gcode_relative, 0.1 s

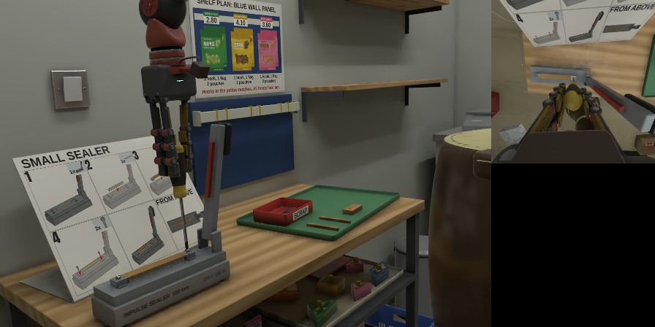R 501 401 244, -1 -1 -100, 47 -88 1, 32. Camera -318 636 380, 90 -41 -17, -42 -90 -5

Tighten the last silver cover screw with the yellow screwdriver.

G91 G1 X-0.7 Y0.2 Z0.1 A0.3 B0.1 C11.8 S22.5
